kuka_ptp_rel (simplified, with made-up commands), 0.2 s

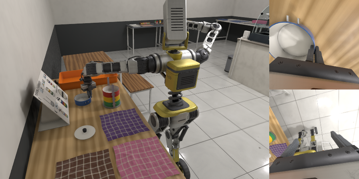R joints 138 51 -109 114 -56 97 -120, 347 -206 372, 0 0 -100, 0 -100 0, 110. L joints 80 71 -107 72 95 -64 17, 420 520 30, 0 0 -100, 30 -95 0, 5. Torso joints 436. Base. Camera -862 620 760, 82 -32 -48, -37 -93 0

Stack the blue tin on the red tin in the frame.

L: GRIP(0.0)
